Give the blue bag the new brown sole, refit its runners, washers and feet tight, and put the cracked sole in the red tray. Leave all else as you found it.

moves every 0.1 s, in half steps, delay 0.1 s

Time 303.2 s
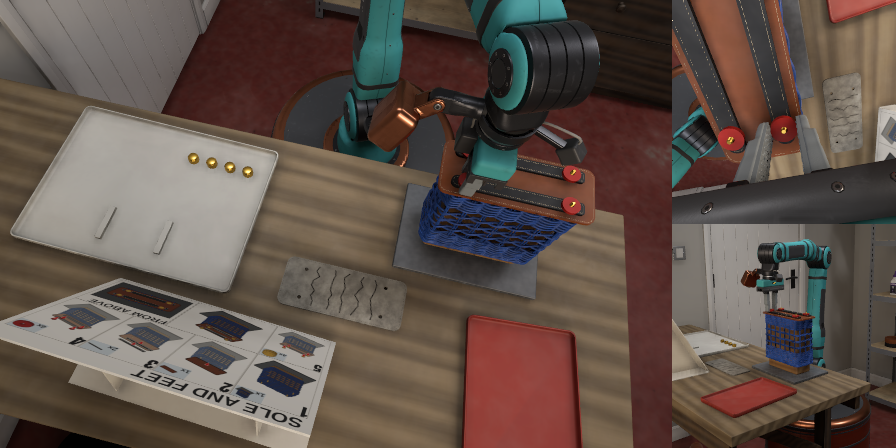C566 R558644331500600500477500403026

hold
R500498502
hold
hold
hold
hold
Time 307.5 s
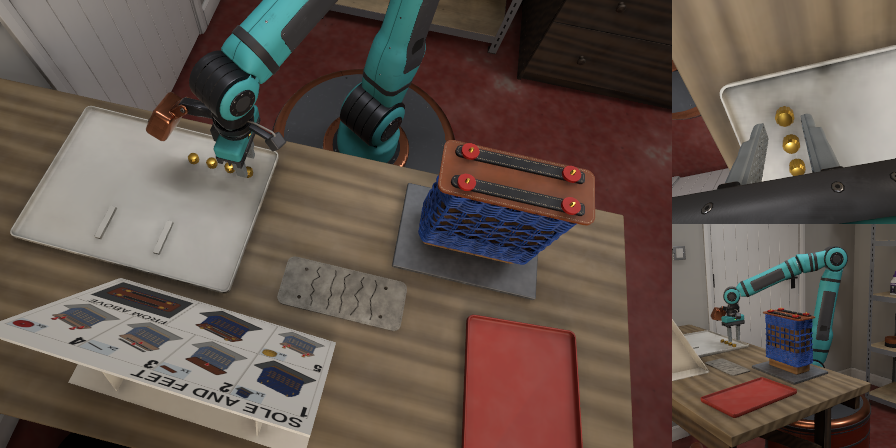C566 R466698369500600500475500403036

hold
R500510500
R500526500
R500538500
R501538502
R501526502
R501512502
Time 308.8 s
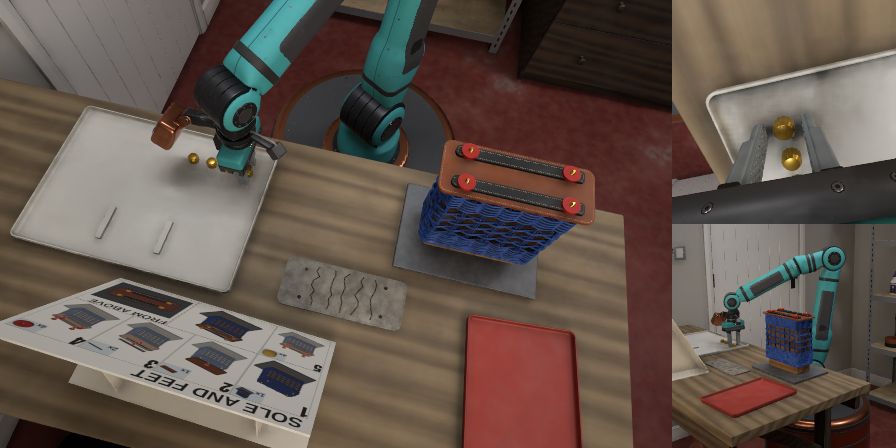C566 R465705369500600500475500403028

R501500502
hold
R501498502
hold
hold
R502468500500482500500
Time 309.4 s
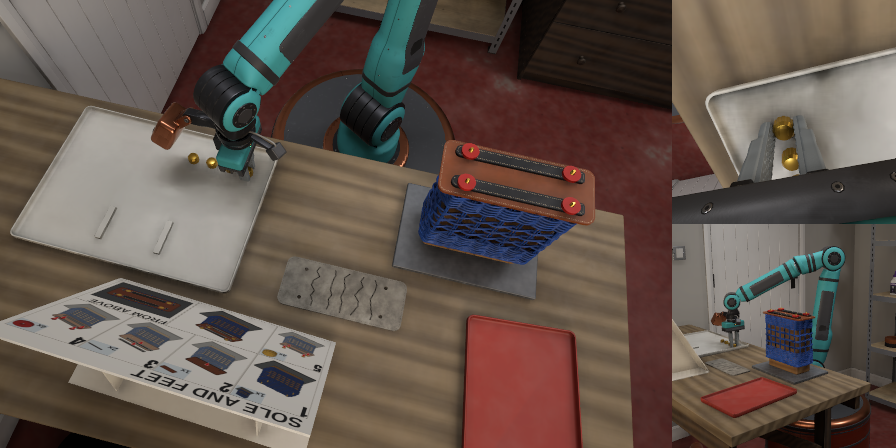C566 R465705369500600500474500403021

R504436501498462500500
R508398500498430500500
R515380498500406500500
R526370494500390500500
R537370491500384500500
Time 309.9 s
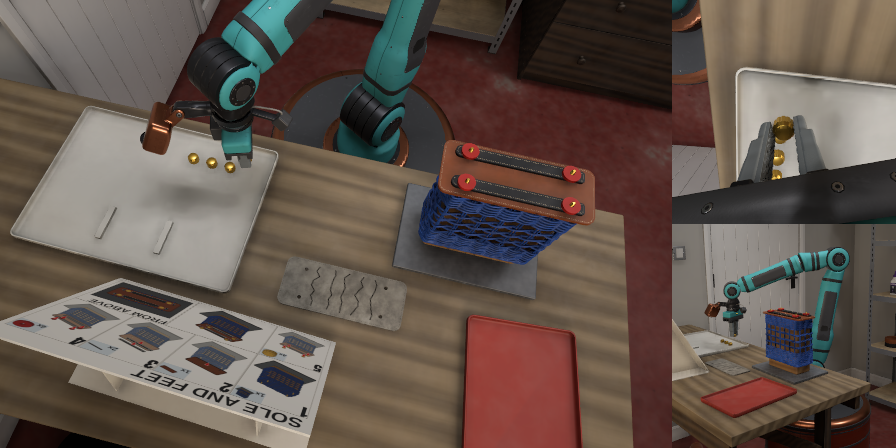C566 R466691369500600500509500400021

R552372488498380500500
R564378485498380500500
R577388482500380498500
R588398479500380498500
R599408477500380498500
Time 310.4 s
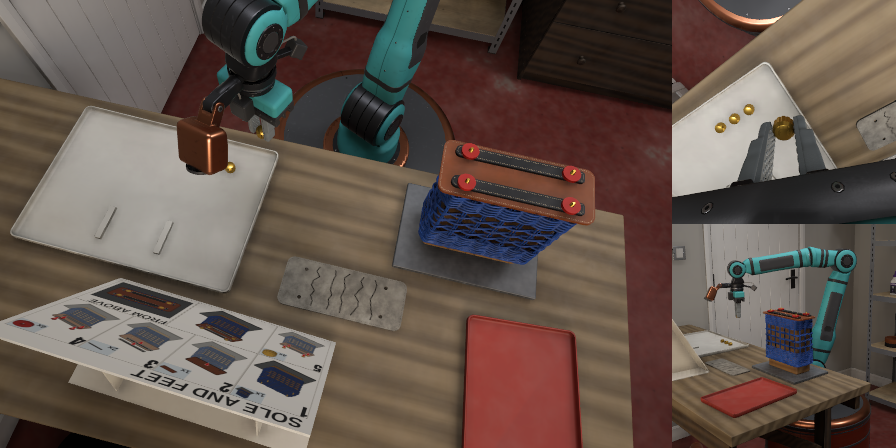C566 R479663365499600500588501452021

R607418476499380498500
R614430473499380498500
R619440470501380496500
R623448469500380498500
R628456468501380496500
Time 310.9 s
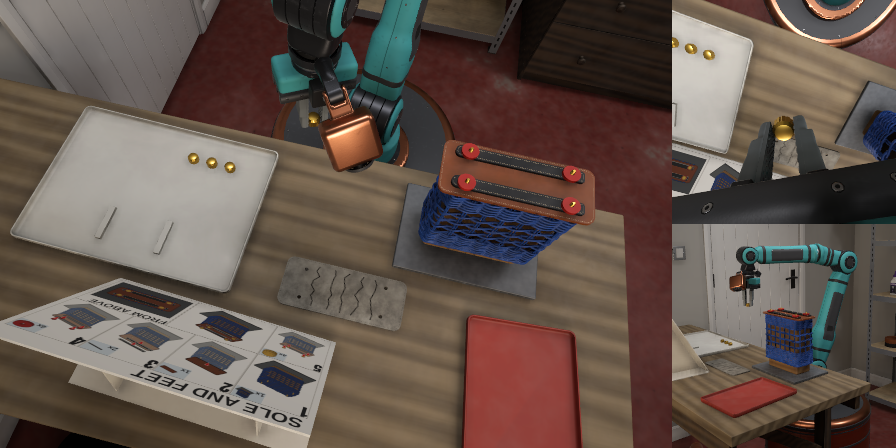C566 R500648360499600500595501530021

R630464467501380496500
R630470467501380496500
R633476465500380498500
R633480465500380498500
R634486466500380498500
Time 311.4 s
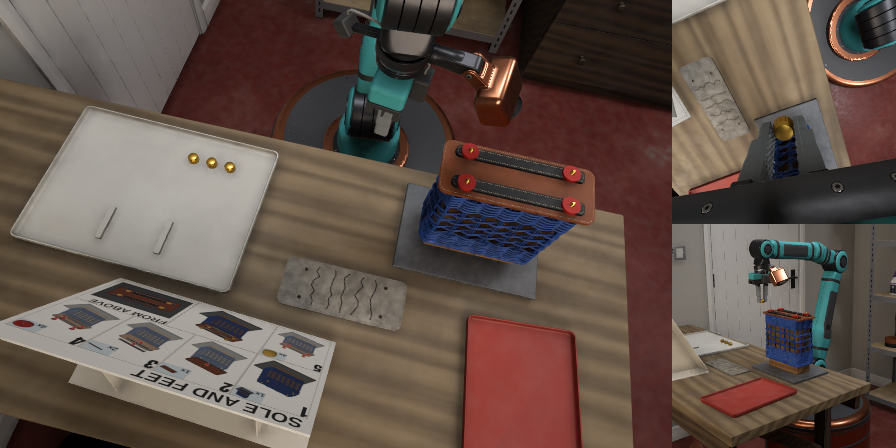C566 R527640353499600500536501593021

R634490466501380496500
R634492466501380496500
R634494466501380496500
R636498466500380498500
R636500466500380498500
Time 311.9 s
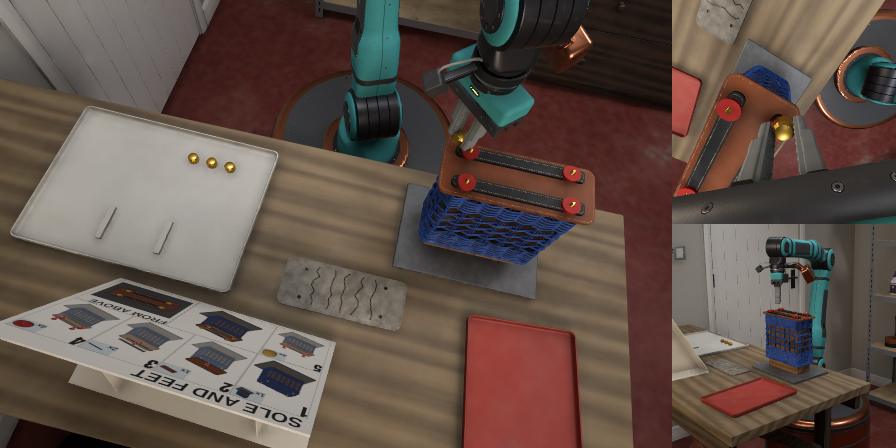C566 R555638346499600500449500586021

R636500466502380499500
R634500466502380499500
R632500467500382500500
R623502469500390498500
R601508476500410498500
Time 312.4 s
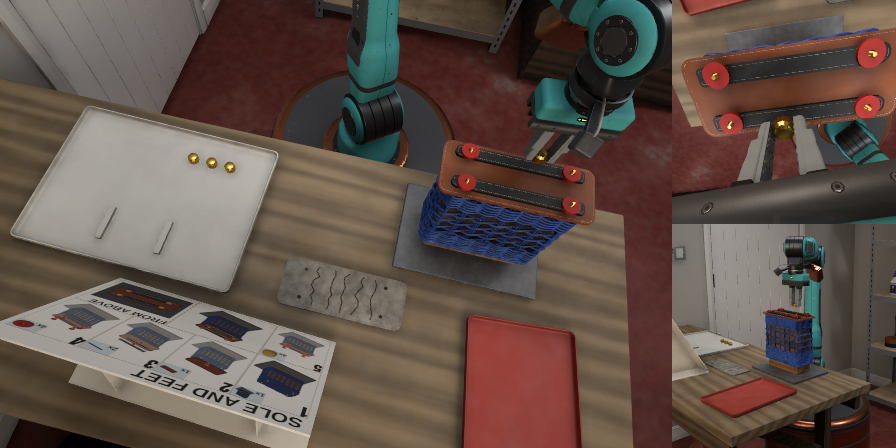C566 R587638339499600500400499506021

R574512484500434498500
R541510492498462500500
R519504499498482500500
hold
hold
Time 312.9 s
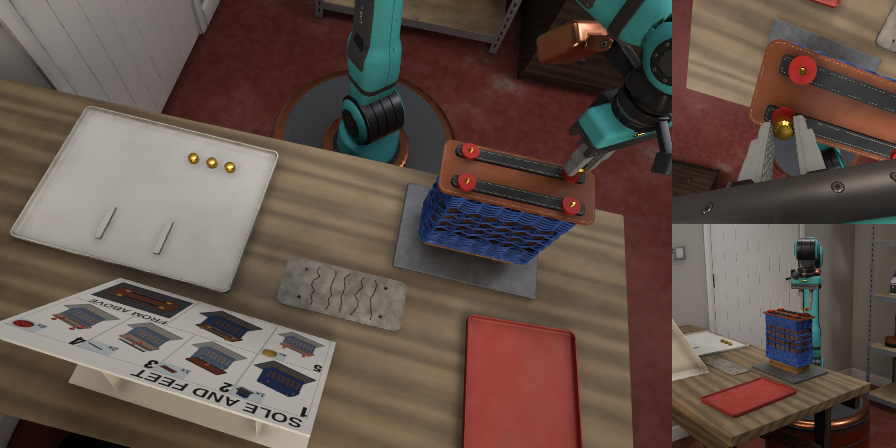C566 R599640336500600500405500468021

hold
R498498501
R498500501
R498502501
R498506501
R498510501
R500510502
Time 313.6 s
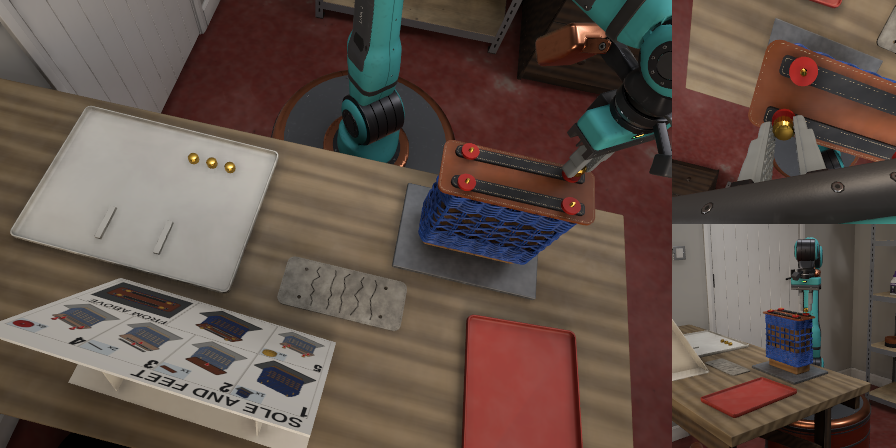C566 R599641335500600500405500468021

hold
hold
R498500501500546500500
R498500501500594500500
R498500501500628500500
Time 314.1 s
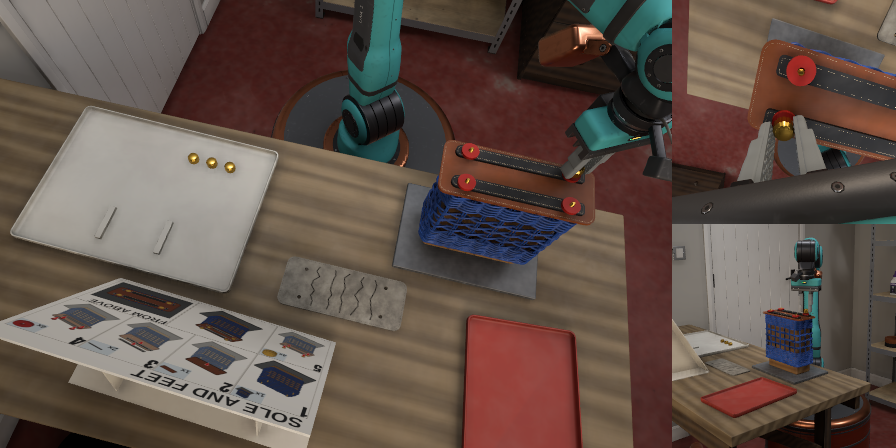C566 R599642336500600500402500480021

R500500502500638500500
R500500502500640500500
R500500502500642500500
R500500502500640498500
R500500502498640500500
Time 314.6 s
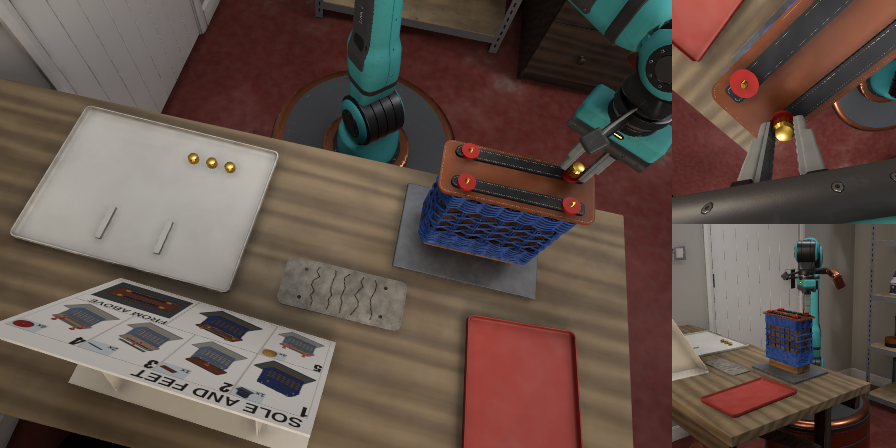C566 R599642336499600500432500574021

R500500502498640500500
R500500502498640500500
R500500502498640500500
R500500500498640500500
R500500500498640500500
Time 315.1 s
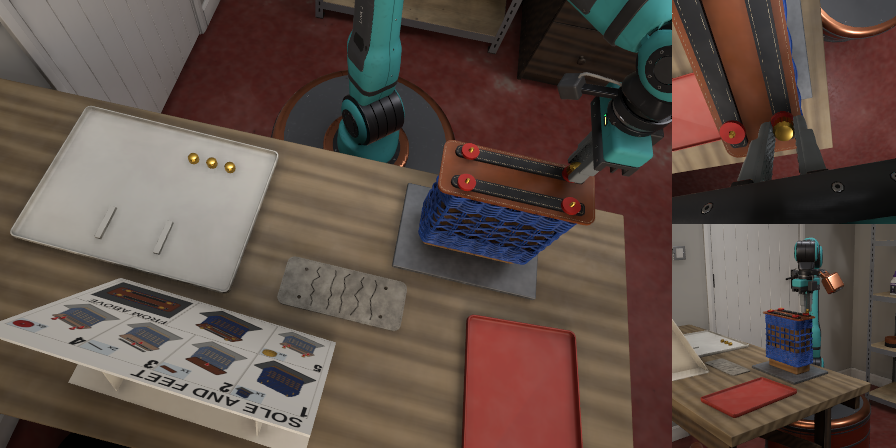C566 R599642336500600500530500596021

R500500500498640500500
R500500500498640500500
R500500500498640500500
R500500500498640501500
R498500500500640502500
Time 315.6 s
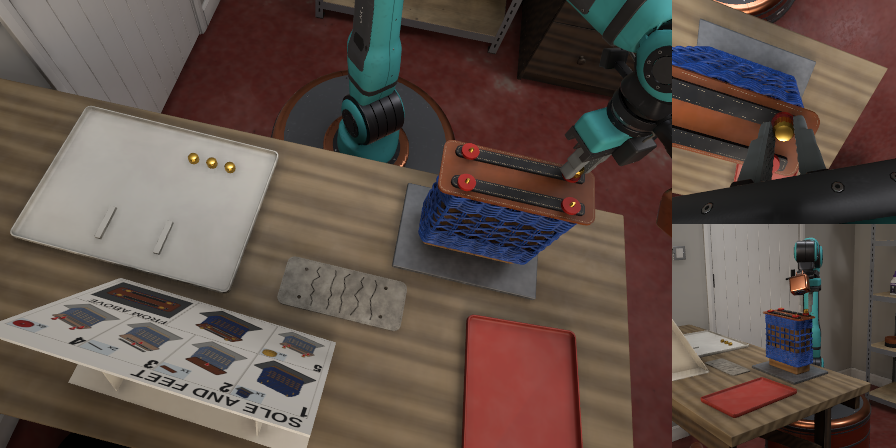C566 R599642336500600500597500522021

R498500500500640502500
R498500500500640502500
R498500500500640502500
R498500500500642502500
R498500500500642502500
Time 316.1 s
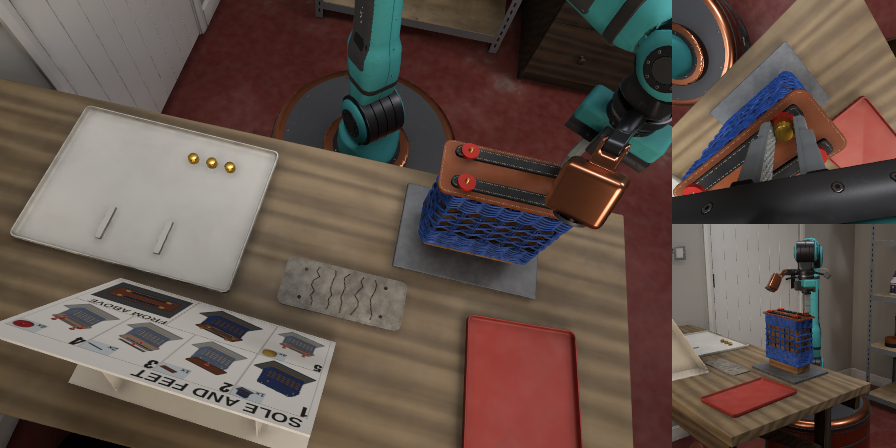C566 R599642336501600500568500427021

R498500501500640502500
R498500501500640502500
R498500501500640500500
R498500501500640500500
R498500501502632500500
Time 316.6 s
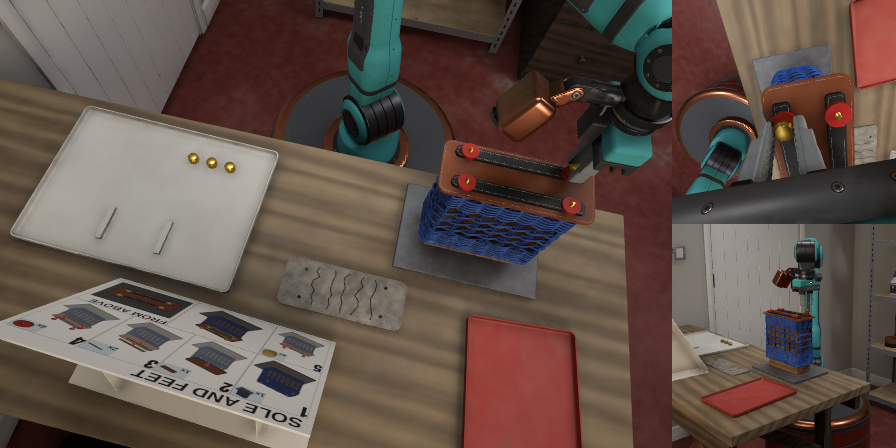C566 R599642336500600499470500405021

R498500501502594500500
hold
R498500501500516500500
hold
hold
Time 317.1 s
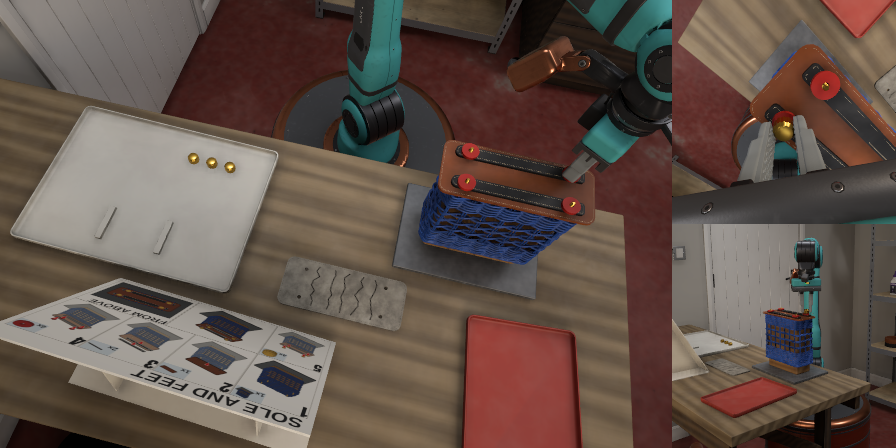C566 R599642336500600500427500432021

hold
R500498502
hold
hold
hold
R500498502500500500500
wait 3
R500498502500456500510
R498500501500410500500
R498500501500376500500
R498500501500364500500
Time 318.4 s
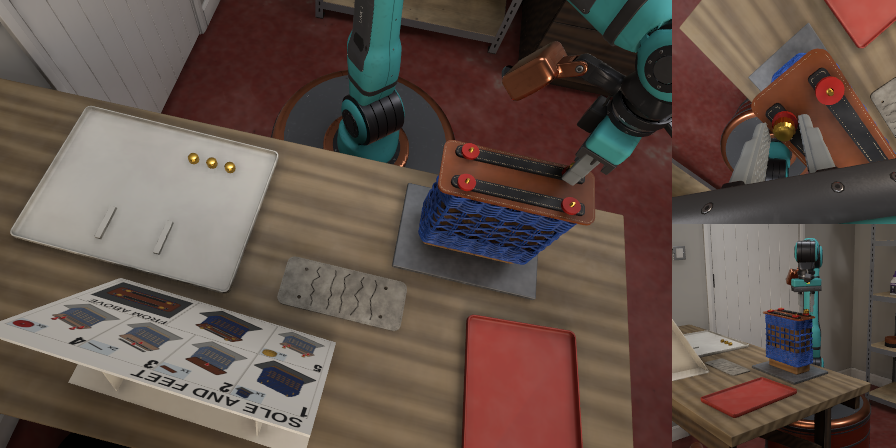C566 R599642336500600500436500423031

R500498502500362500500
R500498502500360500500
R500498502498360500500
R499498504498360500500
R499498504498360500500
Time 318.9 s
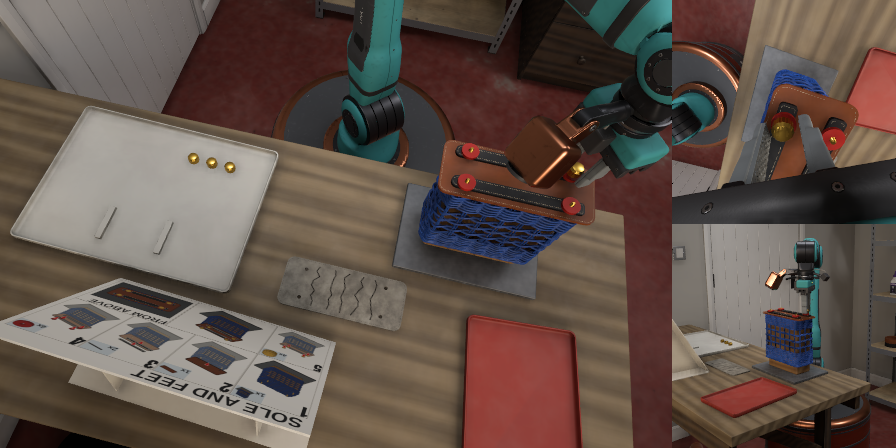C566 R599642335500600501541501409031

R499496504500360500500
R500498502500360500500
R498498501500360500500
R498498501499360498500
R498498501499360498500
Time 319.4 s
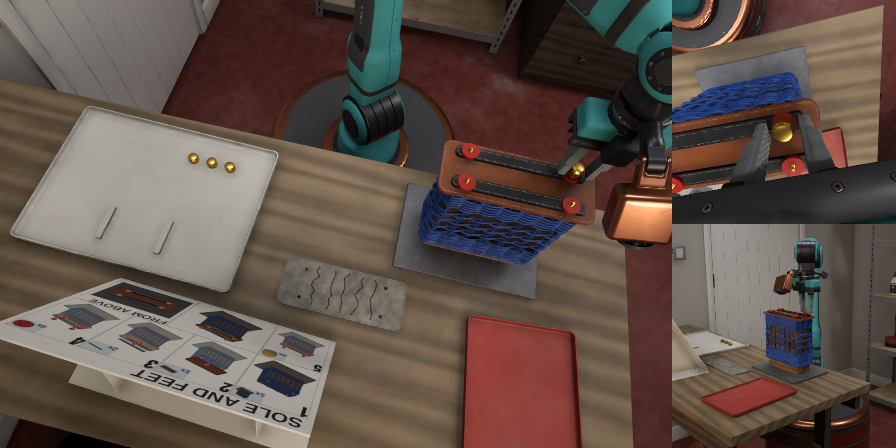C566 R599642335499600500599501490031

R500496502500360498500
R500498502500362500500
R500498502500362500500
R498498501500360500500
R498498501500360500500
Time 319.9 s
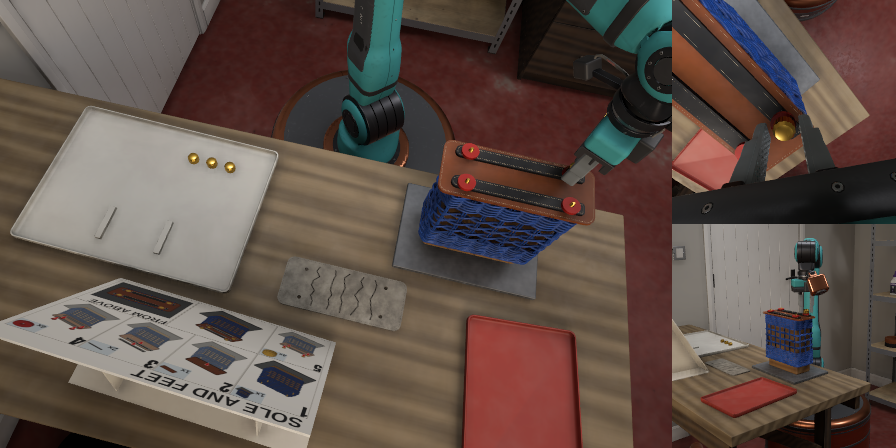C566 R599642335500600500567500574031

R498498501500360500500
R500498502502360500500
R500496502502360500500
R500498502502360500500
R500498502502360500500
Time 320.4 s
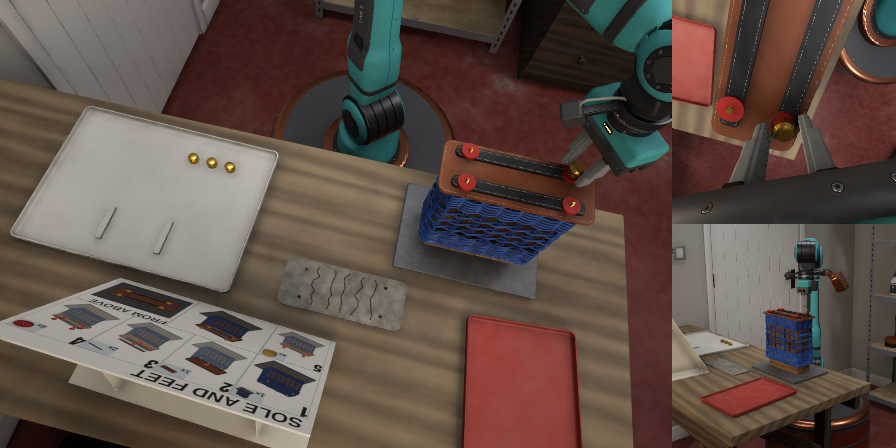C566 R599642335500600499459500591031

R499498504500360500500
R500498502500360500500
R498498501500360500500
R498498501502366500500
R500498502500404502500
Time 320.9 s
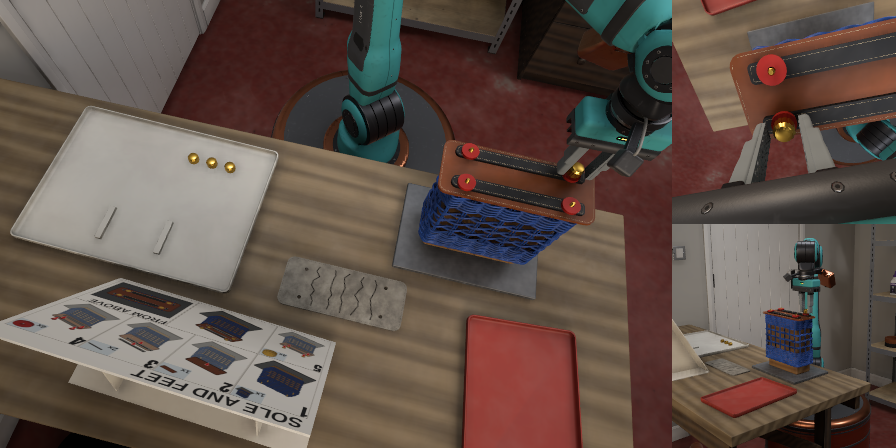C566 R599642335500600499401500510031

R500498502500448502500
hold
hold
R500498502500500500500
hold
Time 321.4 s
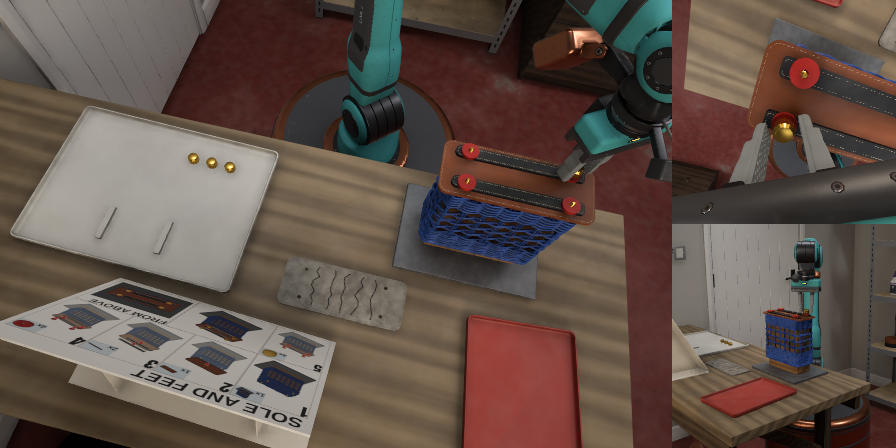C566 R599642335500600500405500468031

hold
R499496504500546500469
R499496504500594500500
R499498504500628500500
R499498504500638500500
R500498502500640498500
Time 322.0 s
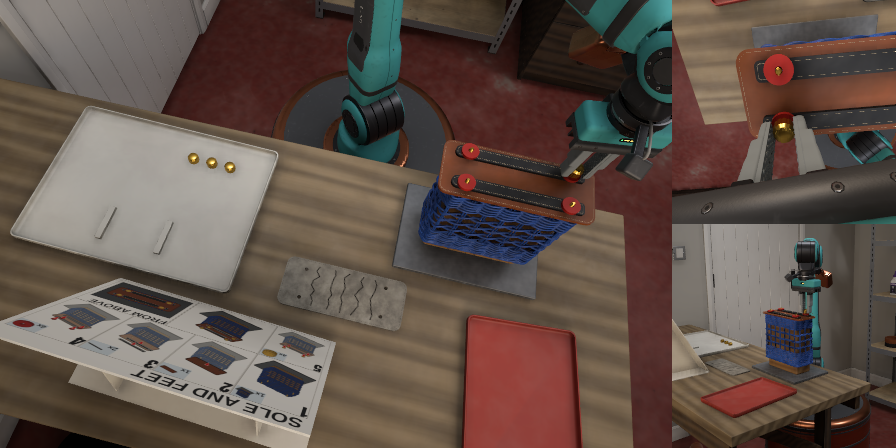C566 R599642335500600500402500520021

R500498502500640498500
R500498502500640500500
R500498502498640500500
R500498502498640500500
R500496502498640500500
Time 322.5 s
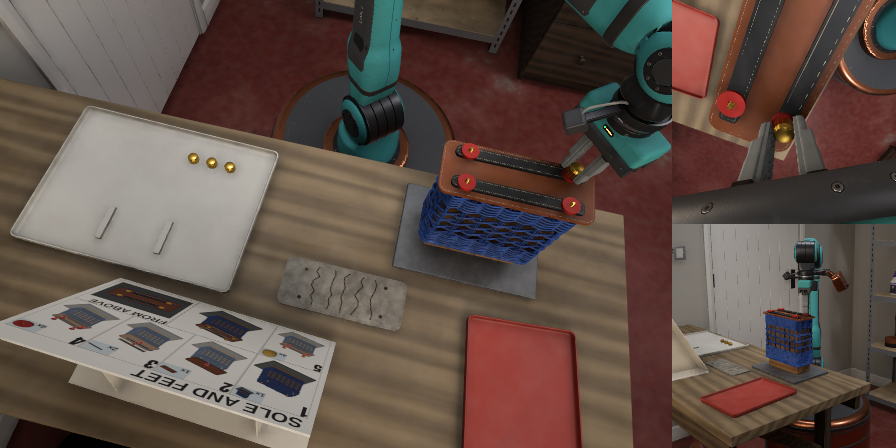C566 R599642336499600500468499595021

R500496502498640500500
R500496500498640500500
R500496500498640500500
R500496500498640500500
R500496500498640500500
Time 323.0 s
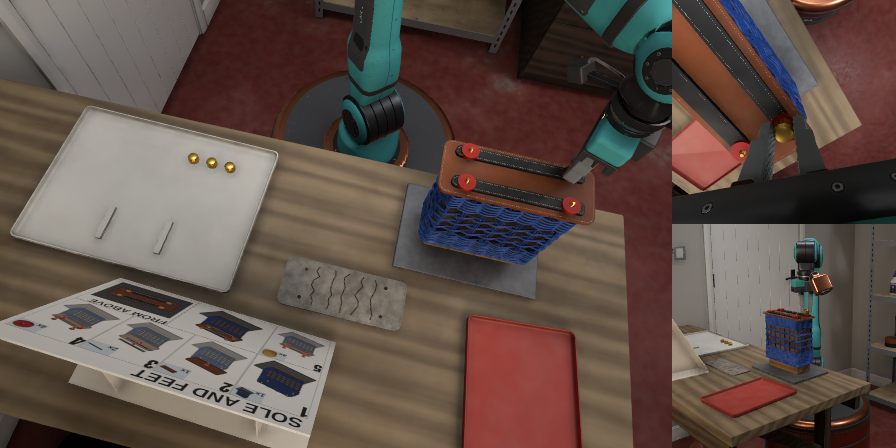C566 R599642336500600501566500575021

R500496500498640500500
R500496500498640501500
R500496500498640501500
R498496500500640502500
R498496500500640502500
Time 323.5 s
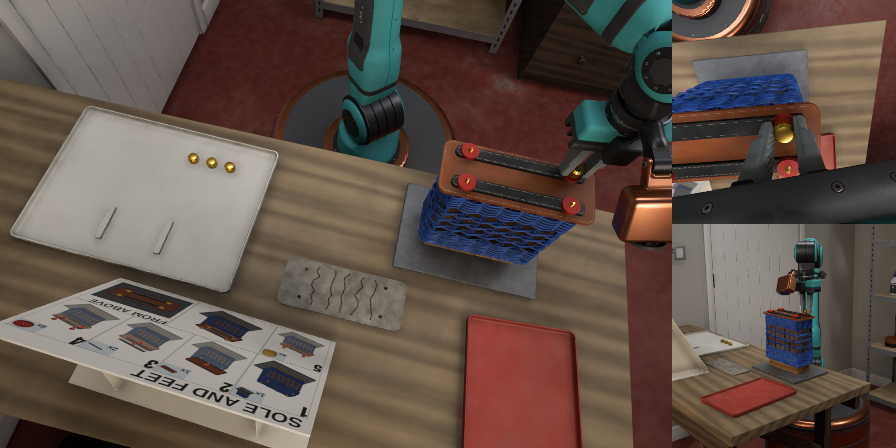C566 R599642336500600500598500480021

R498496500500640502500
R498496500500640502500
R498496500500640502500
R498496500500640502500
R498496501500640502500
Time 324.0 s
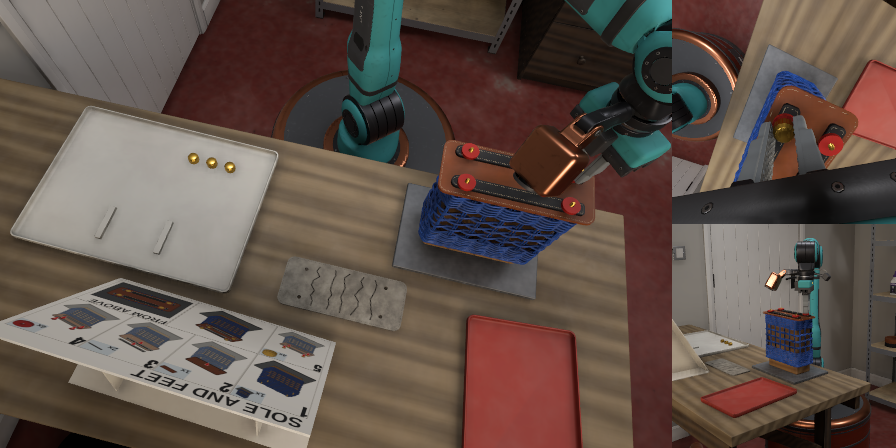C566 R599642336501600500532500405021

R498496501500640500500
R498496501500640500500
R498496501500632500500
R498496501500592500500
R498496501500548500500
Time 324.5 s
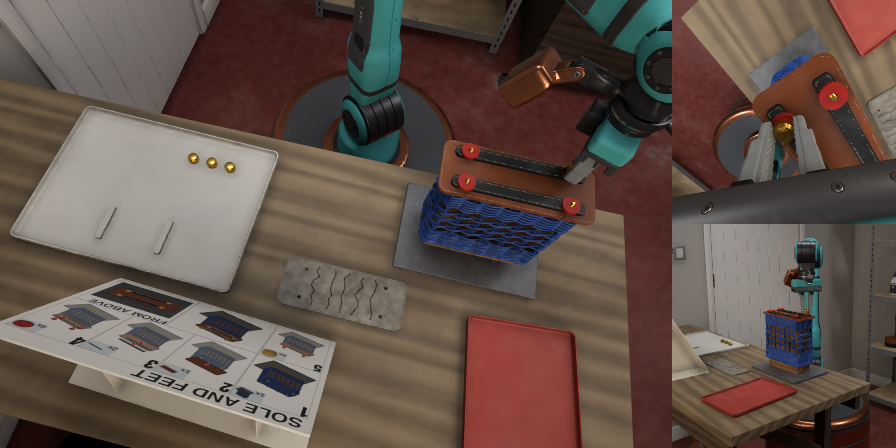C566 R599642335500600500436500423021

hold
hold
hold
hold
R497496503500454500510
R497496503500408500500
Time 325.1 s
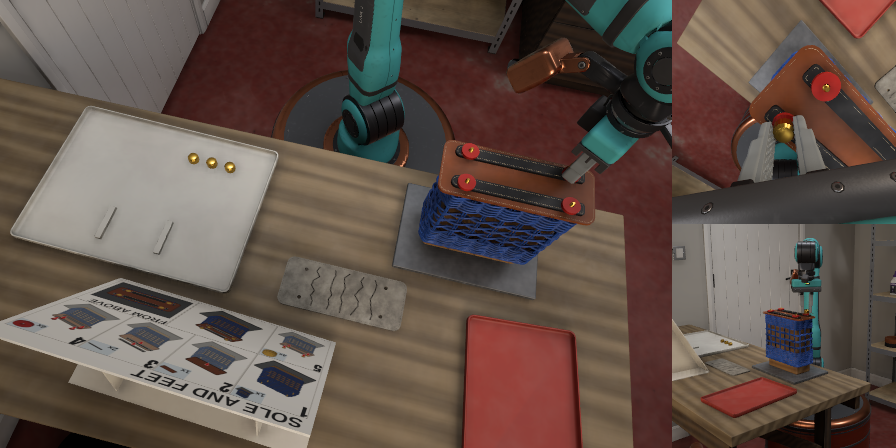C566 R599642335500600500427500432021

R497496503500372500500
R500498502500362500500
R500498502500360500500
R500498502500360500500
R500498502500360500500
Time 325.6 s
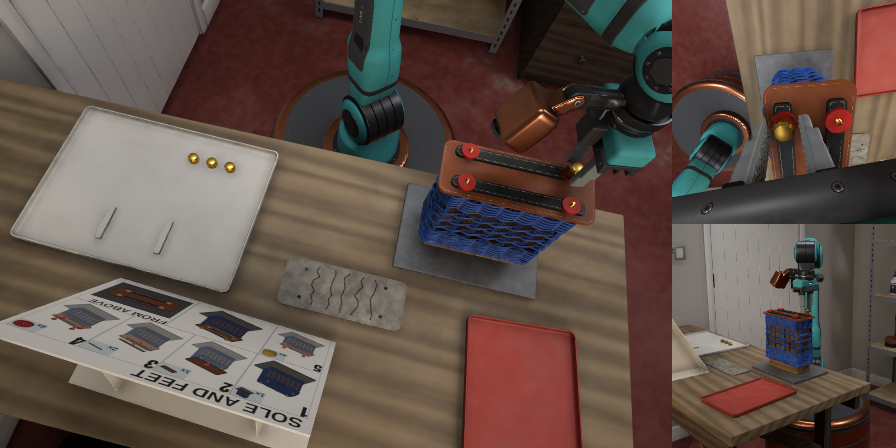C566 R599642335500600500502500400031

R500498502498360500500
R500498502498360500500
R497498503498360500500
R497498503500360500500
R498498501500360500500
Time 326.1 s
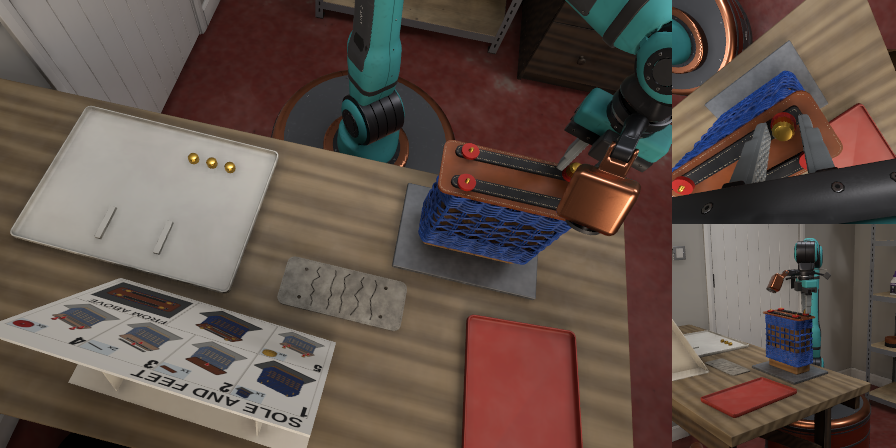C566 R599642335500600500588500452031

R500498502500360500500
R500498502499360498500
R499498504500360498500
R498498501500360498500
R498498501500360500500
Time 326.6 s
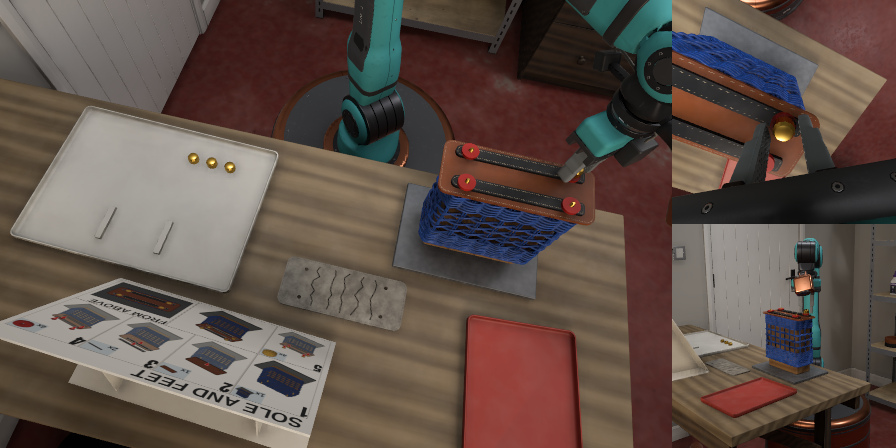C566 R599642336500600500586500552031

R500498502500360500500
R500498502500360500500
R500498502500362498500
R498498501502362499500
R498496501502360500500
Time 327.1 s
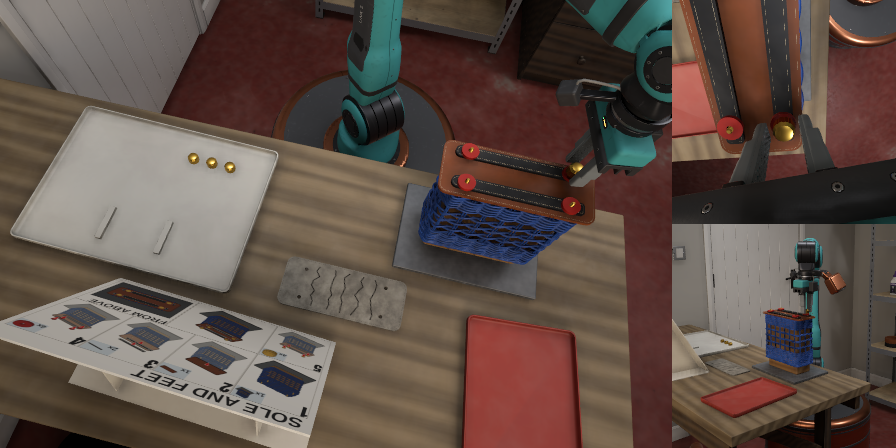C566 R599642335500600499498501600031

R500496502500360500500
R500498502500360500500
R500498502500360500500
R500498502500360500500
R500498502500360502500
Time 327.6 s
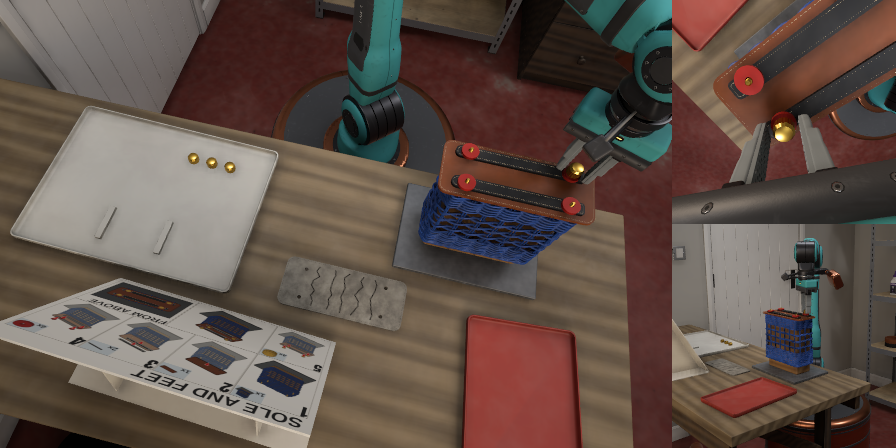C566 R599642335500600500413501548031

R500498502500368502500
R500498502500406502500
hold
hold
hold
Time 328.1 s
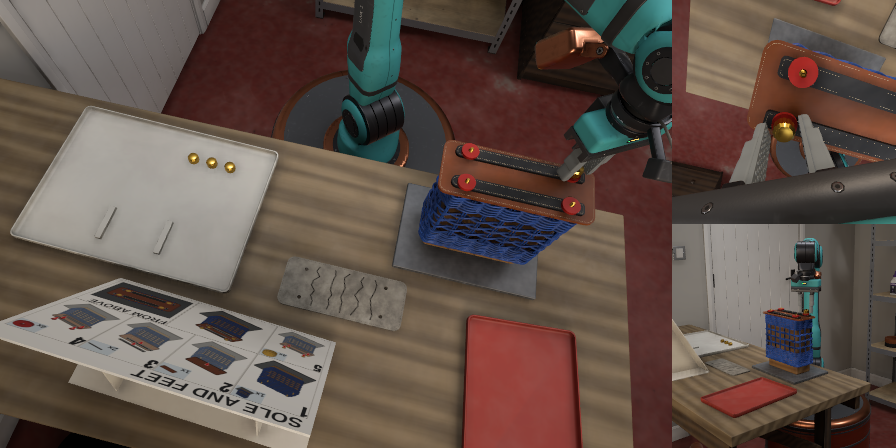C566 R599642335500600500404500471031

hold
R497498503500546500469
R497498503500594500500
R499498504500628500500
R500498502500638500500
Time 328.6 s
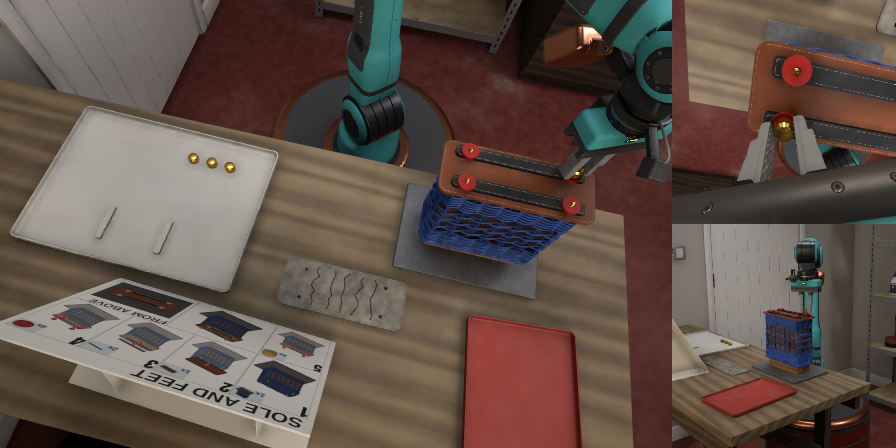C566 R599642335500600500401500489021

R500498502500640500500
R500498502500640500500
R500498502500640498500
R500498502498640500500
R500498502498640500500
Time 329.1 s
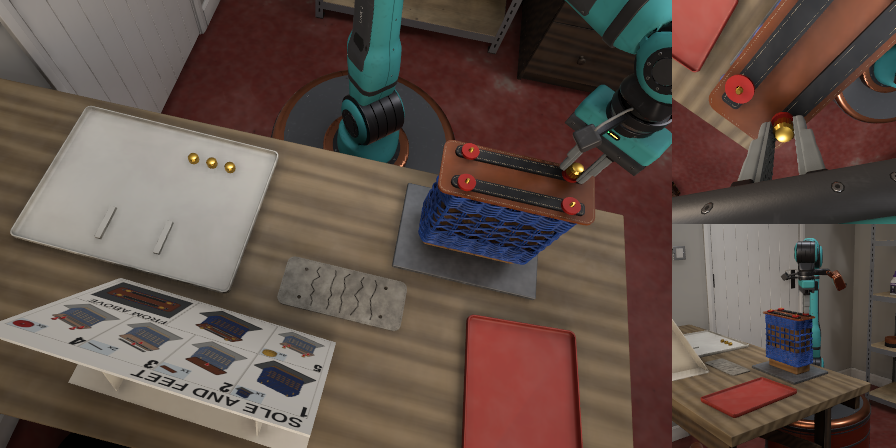C566 R599642335500600500440500580021

R500498502498640500500
R500498502498640500500
R500498502498640500500
R500498500498640500500
R500498500498640500500
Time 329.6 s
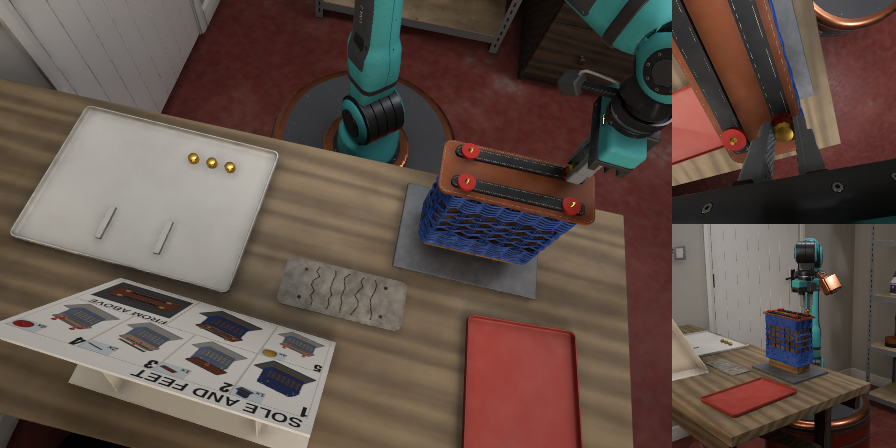C566 R599642336500600501540499592021

R500498500498640500500
R500498500498640501500
R500498500498640501500
R500498500498640501500
R498498500500640502500
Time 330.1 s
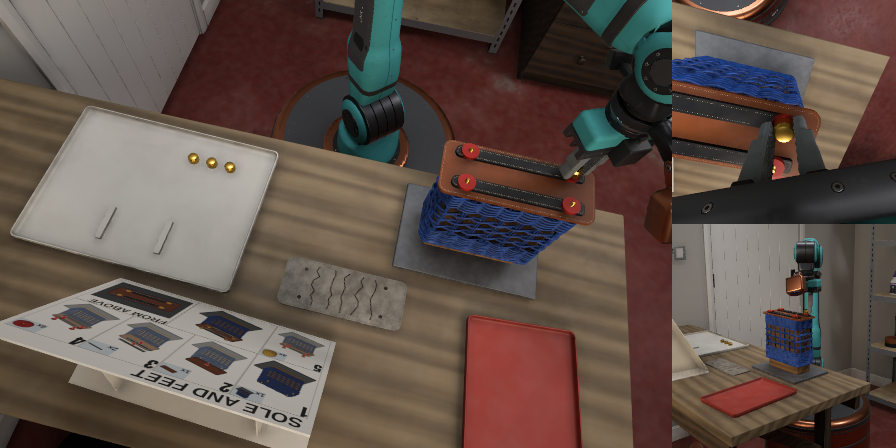C566 R599642336500600501598500522021

R498498500500640502500
R498498500500640502500
R498498500500640502500
R498498501500640502500
R498498501500638502500
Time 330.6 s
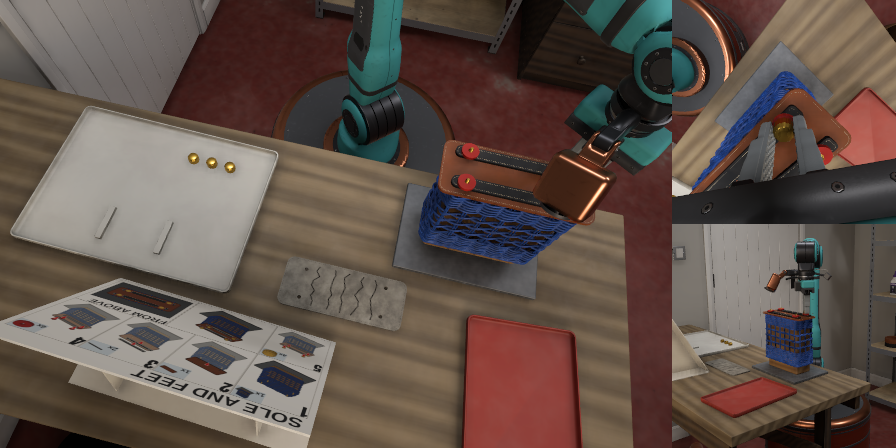C566 R599642336501600500559500420021

R498498501500638502500
R498498501500640500500
R498498501500640500500
R498498501500632500500
R498498501502594500500
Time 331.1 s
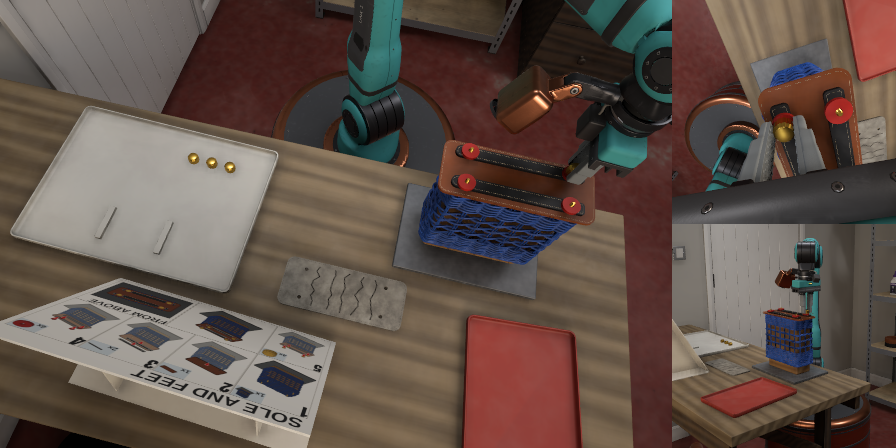C566 R599643336500600499460500408021

hold
hold
hold
hold
hold
R498498501500454500510
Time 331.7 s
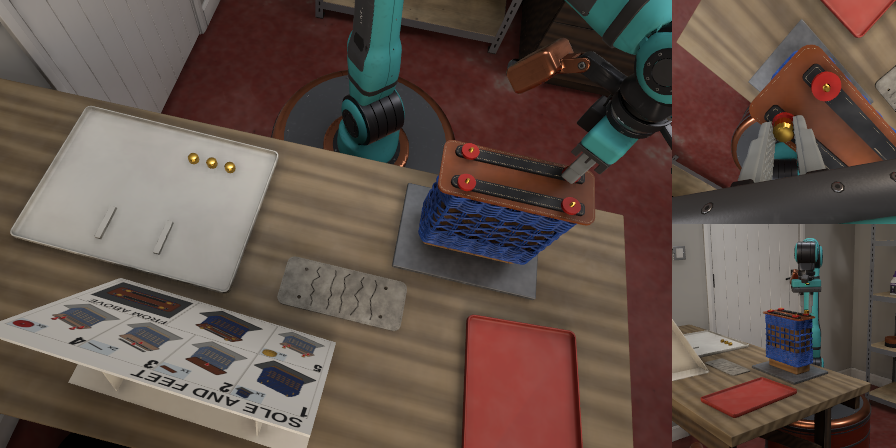C566 R599643335500600500427500432021

R498498501500408500500
R498498501500372500500
R498498501500362500500
R498498501500358500500
R498498501500358500500
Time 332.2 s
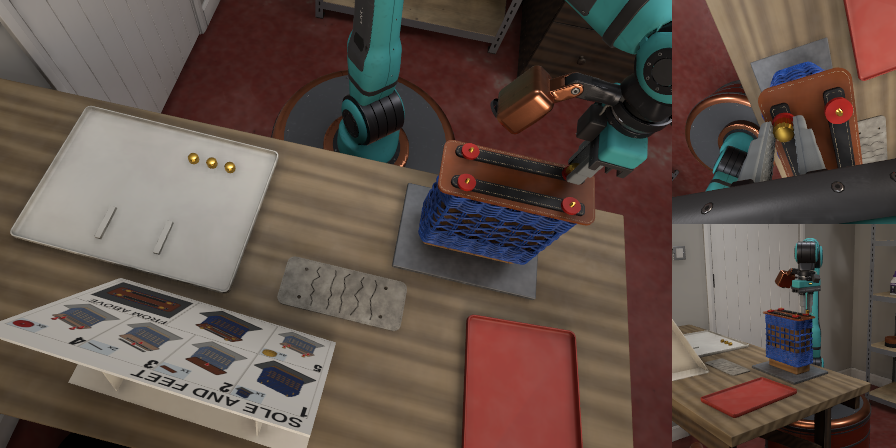C566 R599643336500600500470500405021

R499498504500358500500
R499496504500360500500
R499496504498360500500
R498498501499360498500
R498498501500360498500
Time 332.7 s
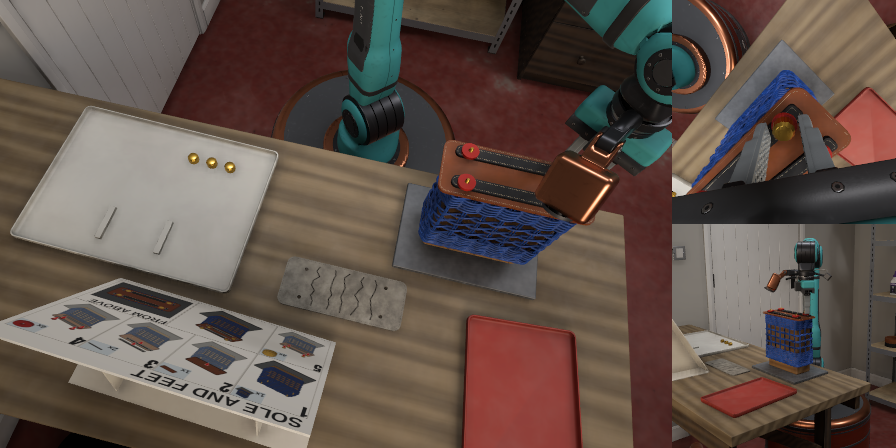C566 R599642335499600500576501435031

R498498501500360500500
R500498502500360500500
R499498504498360500500
R499498504500360498500
R500498502500360498500
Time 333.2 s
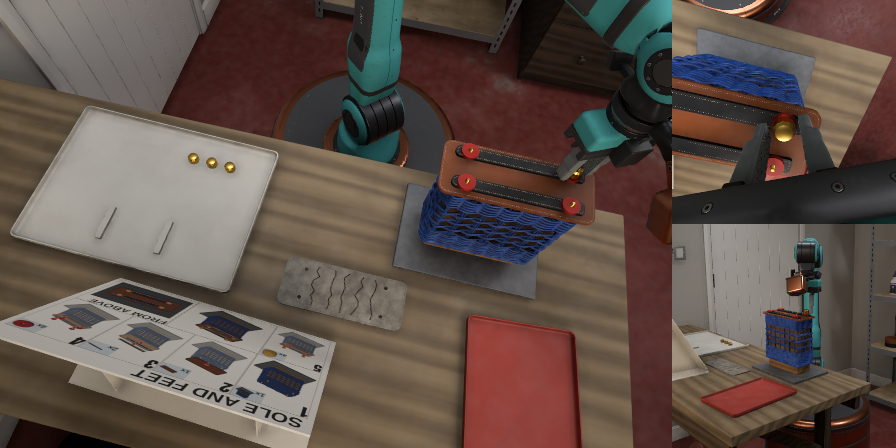C566 R599643335499600500594501533031

R500498502500360498500
R500498502500362500500
R498496501500362500500
R498496501500360500500
R498498501500360500500
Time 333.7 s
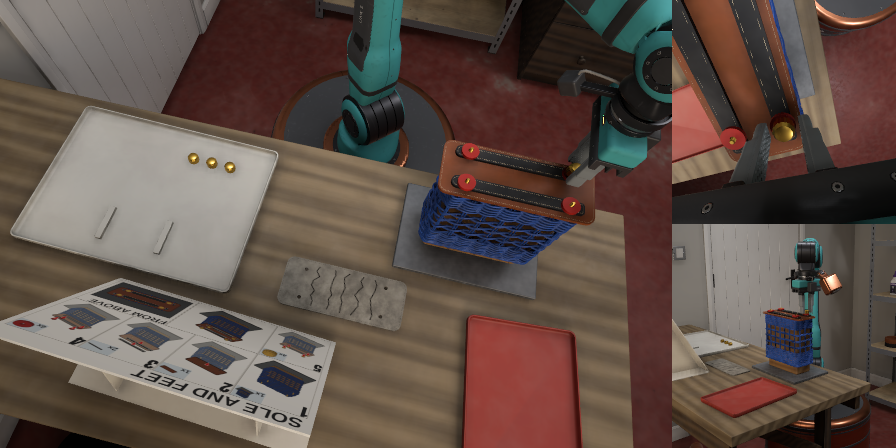C566 R599643336500600500519501598031

R500498502502360500500
R500498502502360500500
R500498502502360500500
R500498502500360500500
R500498502500360500500
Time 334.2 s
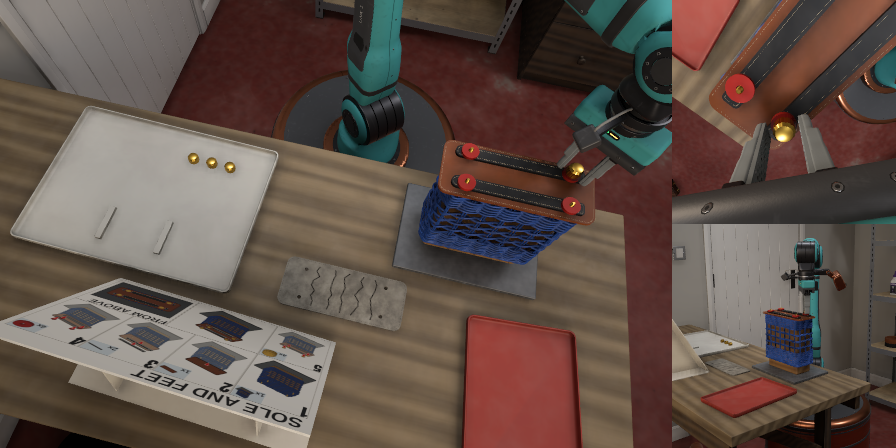C566 R599643335500600500424500565031

R500498502500360500500
R500498502500368502500
R500498502500408502500
R500498502500452502500
hold
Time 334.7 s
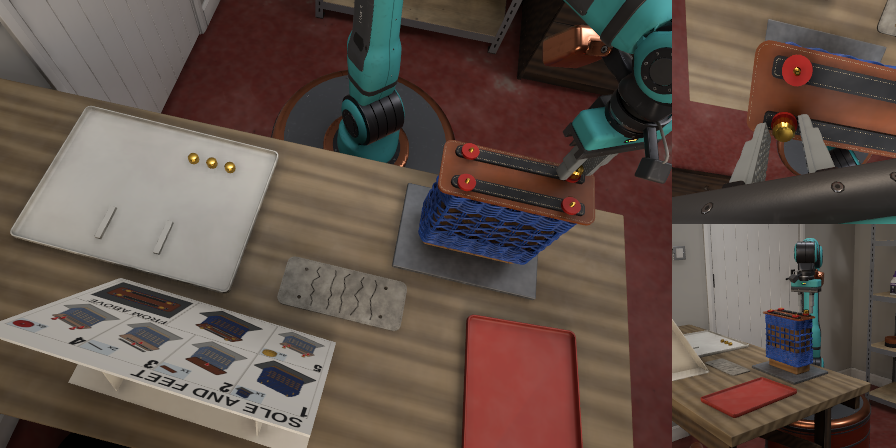C566 R599643335500600500403500474031

hold
hold
hold
R498498501500546500469
R498498501500594500500
R498498501500628500500
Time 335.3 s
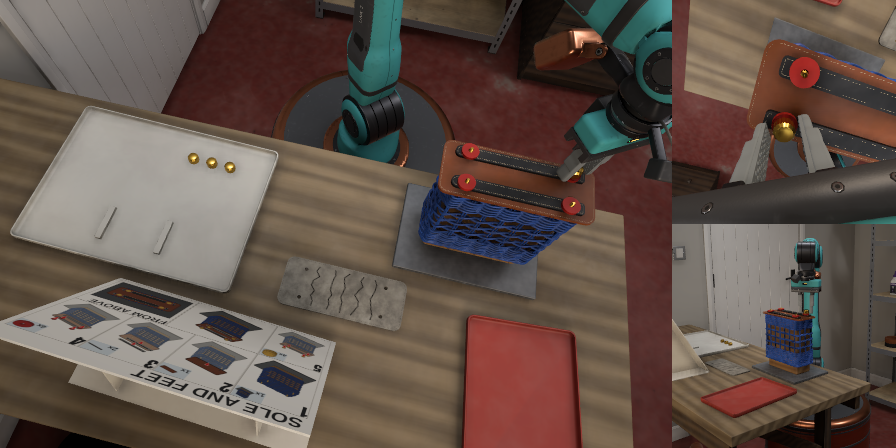C566 R599643335500600500404500473025

R500498502500638498500
R500496502500640498500
R500496502500640500500
R500496502498640500500
R500496502498640500500
